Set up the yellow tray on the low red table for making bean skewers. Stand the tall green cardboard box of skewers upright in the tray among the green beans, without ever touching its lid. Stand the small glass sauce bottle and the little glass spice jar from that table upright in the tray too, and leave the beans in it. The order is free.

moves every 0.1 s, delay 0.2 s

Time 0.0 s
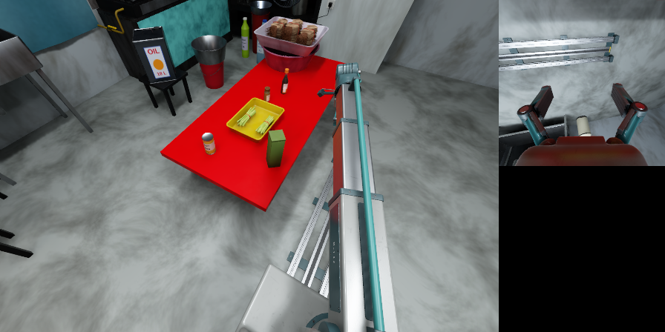C554 R604658434525596507547482586096e585606405

hold
B503500502
B510500506
B519500511
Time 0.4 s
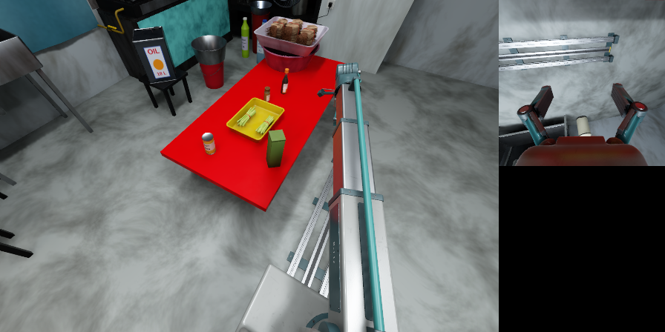C554 R604658434525597507547482586096e585605405

B529500517
B539499522
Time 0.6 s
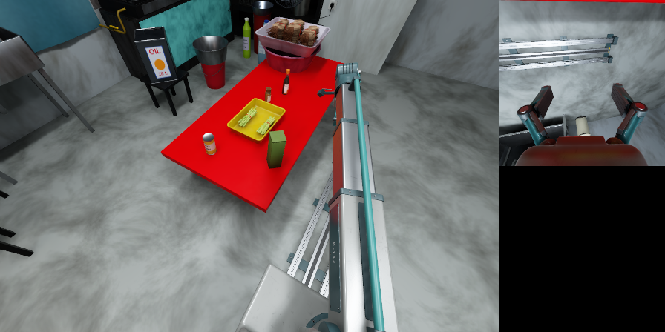C554 R603658436525596507547481586096e584606406

B548498527
B554497531
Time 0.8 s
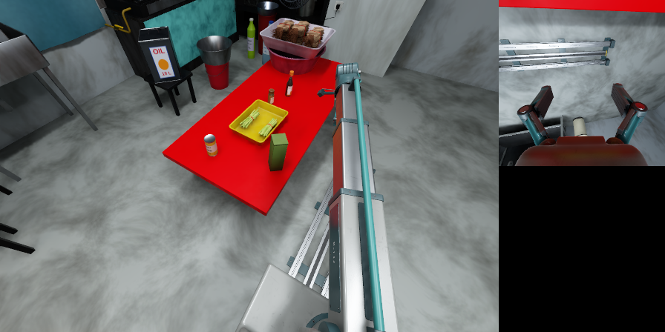C554 R603660438525596507547481586096e584608410

B560495534
B564494537
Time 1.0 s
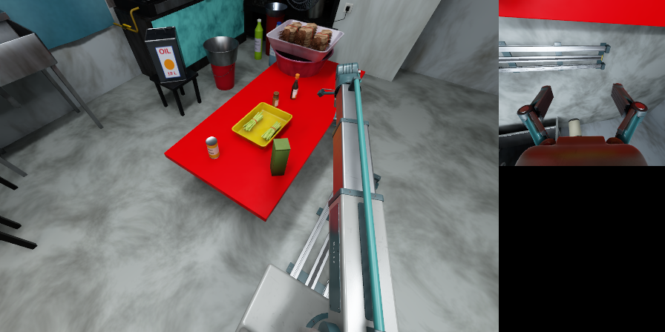C554 R606653440525596507546481587096e587601412

B567492539
B568489539
